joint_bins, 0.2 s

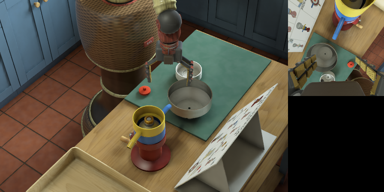R joints 25 18 31 89 0 43 25, 552 -246 201, -1 0 -100, -77 -64 1, 132. Torso joints 246. Camera 1427 -1200 1444, -51 48 -71, 71 70 -4

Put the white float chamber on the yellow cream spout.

116 118 137 144 127 112 133 254 128
